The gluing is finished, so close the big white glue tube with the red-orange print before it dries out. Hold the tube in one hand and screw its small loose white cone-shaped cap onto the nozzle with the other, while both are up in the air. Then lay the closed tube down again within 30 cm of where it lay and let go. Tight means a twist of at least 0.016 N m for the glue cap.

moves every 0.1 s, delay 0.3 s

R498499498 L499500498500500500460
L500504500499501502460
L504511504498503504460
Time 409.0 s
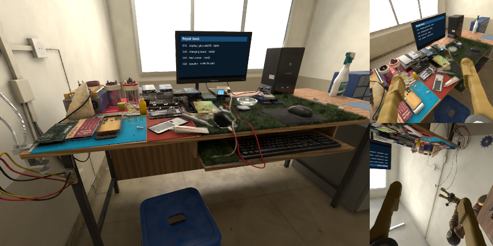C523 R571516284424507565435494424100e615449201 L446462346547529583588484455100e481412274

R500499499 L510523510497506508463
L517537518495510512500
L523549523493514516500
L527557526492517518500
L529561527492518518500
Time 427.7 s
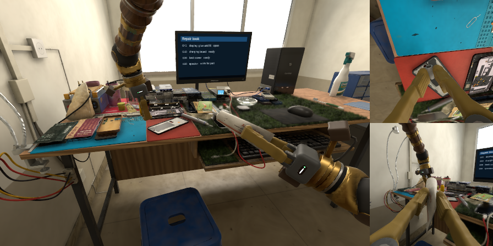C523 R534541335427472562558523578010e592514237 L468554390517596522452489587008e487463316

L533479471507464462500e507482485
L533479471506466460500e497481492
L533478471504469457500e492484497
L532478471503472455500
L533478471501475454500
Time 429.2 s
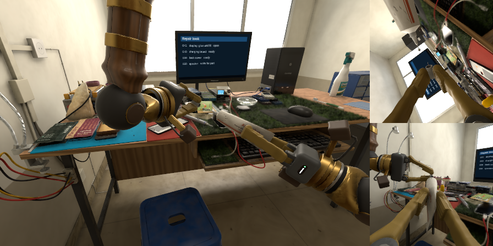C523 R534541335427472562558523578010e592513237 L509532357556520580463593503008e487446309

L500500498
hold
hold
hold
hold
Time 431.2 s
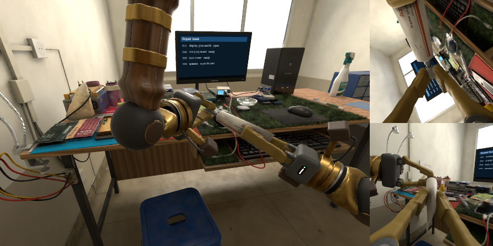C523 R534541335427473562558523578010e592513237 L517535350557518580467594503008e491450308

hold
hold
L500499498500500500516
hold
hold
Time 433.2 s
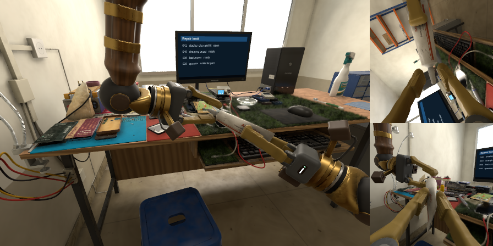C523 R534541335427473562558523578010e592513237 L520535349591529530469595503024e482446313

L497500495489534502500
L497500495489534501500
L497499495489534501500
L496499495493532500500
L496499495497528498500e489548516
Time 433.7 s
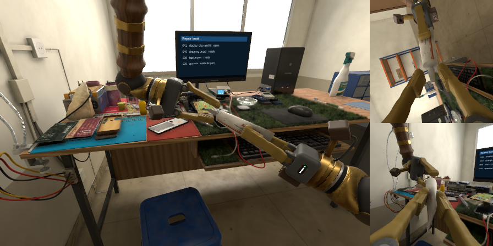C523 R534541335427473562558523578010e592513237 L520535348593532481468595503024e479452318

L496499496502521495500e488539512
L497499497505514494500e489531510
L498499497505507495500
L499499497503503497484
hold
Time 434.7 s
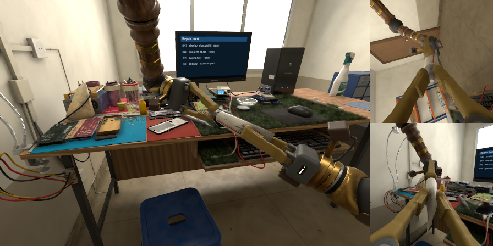C523 R534541335427473562558523578010e592513237 L519536347574527438476596513009e475467324

R499499498466488528500 L500499497534512472500
R499499498453483539500 L500499497547517460500
R499499498448481543500 L500498497552519456500
R498498498447481545500 L499498497554520455500
R498499498446481545500 L499498497554520455500
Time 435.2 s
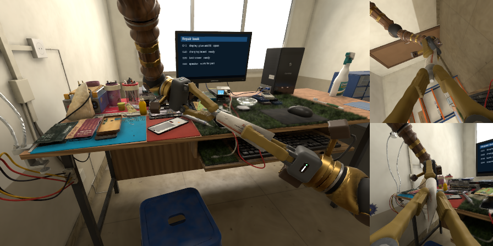C523 R534541335427473563550540576010e592513238 L519536347574527438488595528009e475467324

R499499498446480545500 L500499497554520455500
R499499498446480545500 L500499497554520454500e491516505
R499499498446480545500 L500499497554520454500
R498498499445480545500 L499499497554520454500
R498499498445480545500 L499499497554520454500
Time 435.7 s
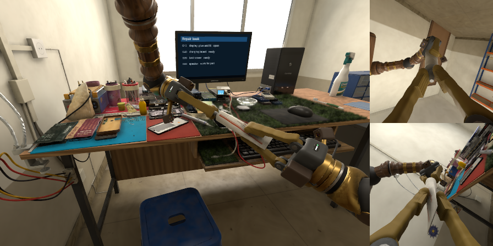C523 R534541335427474563490595528010e591509240 L519536347574527438550541576008e473467324

R499499499445480545500 L499499497554519454500
R499499498446481545500 L500499497554519454500
R499498498446481545500 L499499497554519454500
R498498498446481545500 L499499497555520455500
R498498498446480546500 L499499497555520455500
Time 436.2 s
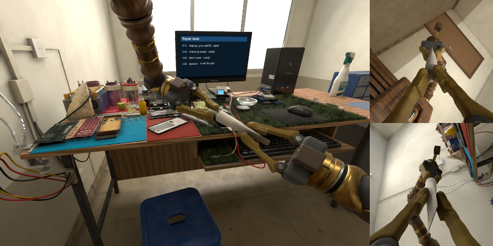C523 R534541334426474562438562451010e590505243 L519536347573527437565447554008e470466325

R498498498446480546500 L499499497555520455500e491516506
R499498498445480546500 L500499497554520454500
R499497498445480545500 L499499497554520454500
R498498498446481545500 L499499497554520454500
R499497498446481545500e486503509 L499499497554520455500
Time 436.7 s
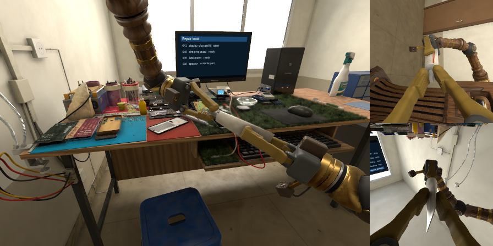C523 R534541334425473561447469421010e588503245 L519536347573527438518404479008e467465326

R499498498446481546500 L499499497554520455500
R499498498446480546500 L499499498554520455500
R498498498449481544500 L499499498551519457500
R498498498463486531500 L500499498537513468500
R498499498478492518500 L499499498521508482500
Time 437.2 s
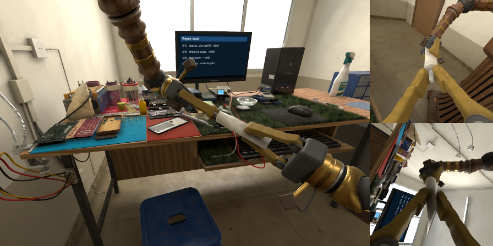C523 R534541334426473561507406466010e587501247 L519536347573527438454453425008e462465328

L500499498509503492506
hold
R499498497 L500499497
hold
hold
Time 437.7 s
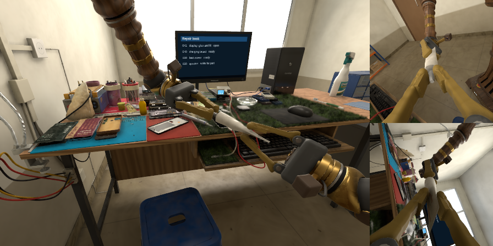C523 R534541335426472562546413516010e586500248 L519536347574527438433513427009e459465328

hold
L499499497508503494500
L499499497515505488500
L499499498515505488500
hold
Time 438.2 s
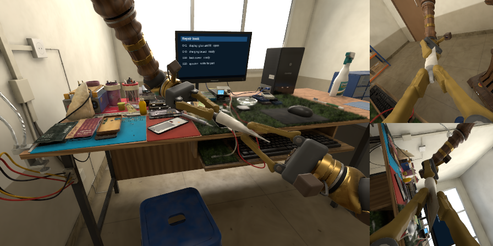C523 R534541334426472562547413517010e586500248 L519536347574527438433514427009e459465328

hold
hold
hold
hold
L499499497500500500538
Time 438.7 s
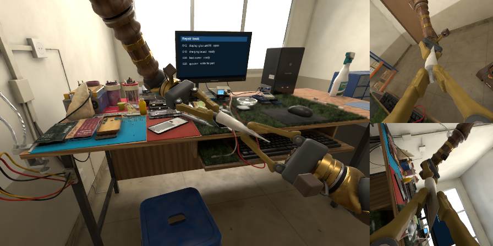C523 R534541334426472562547413516010e586500248 L519536347574527438432532434008e458465329

hold
hold
L499498498
hold
R499499498
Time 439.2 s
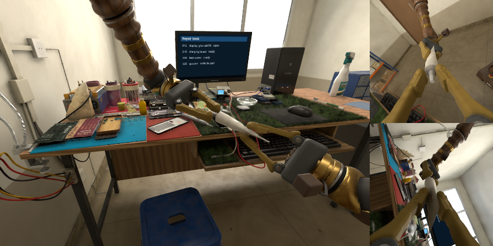C523 R534541334426472561547413516010e586500248 L519536347574527438432532434025e458465329

R499499498503501497500 L499499498499499501500
R499499498508503493500 L499499498498499502500
R499498498517507485500 L499499498495498504500
R500498498528510476500 L499499498492497506500
R500499498537513468500 L499499497489496508500
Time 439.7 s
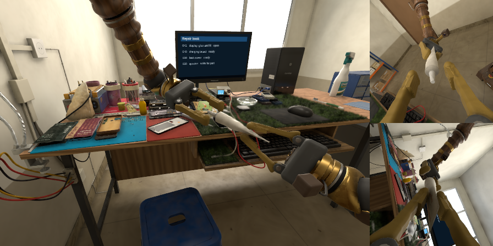C523 R534541334426472561546413516010e586500248 L519536347574527438432532434046e458465329

R499499498543515462500 L499499497488495509500
R499499497546517459500 L499499497487495510500
R499498497548517458500e494507503 L499498498486495511500
R499499497548517458500 L499498498486495511500
R500499498549516458500 L499498498486495511500
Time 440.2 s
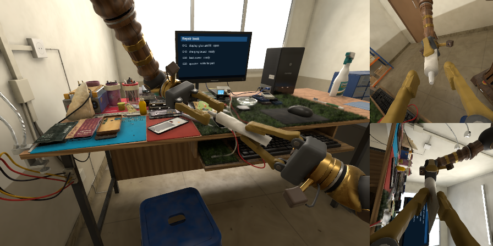C523 R534541335425473561515404476010e587500247 L519536347574526438433519428046e459465328

R499499498549516457500 L499499498486495511500
R499499498549515457500 L499499497486495511500
R499499498549515457500 L499499498486495511500
R499499498549514458500 L499498498486495511500
R500499498549514458500 L499498498486495510500
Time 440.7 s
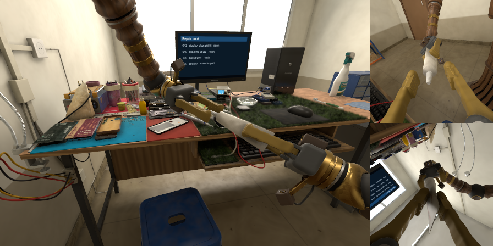C523 R534541335425476561456449426010e589500246 L520536347574525438437494422046e460466328

R500499498549514457500 L499498498486495510500
R499499498548513459500 L499499497487496511500
R499499498545512461500 L500499496489498513500
R499499497537510468500 L502500495495501516500e513510498
R500498498527507477500 L504501493502506520500e522504494
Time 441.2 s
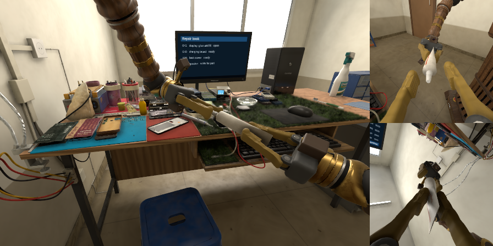C523 R534541335424480562436535432010e591501244 L520536347575524438445469422046e461466328

R499498497517504486500 L506503491509510524500
L508504489514515527500
L510504488517517529500
R499499498501501499500 L510503488519519530500
R499499498 L509503488519519530500
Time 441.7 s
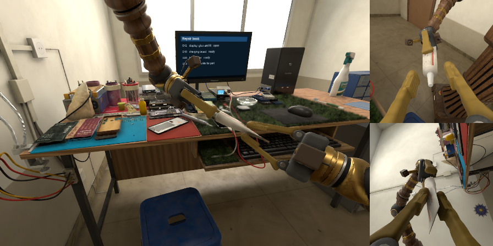C523 R534541335424481562455584469010e592502242 L521536345566538435453453426046e466462326

L509502489519519529500
L507502491516516525500
L505501492513513519500
L503500494508508513500
L501500495505505507500
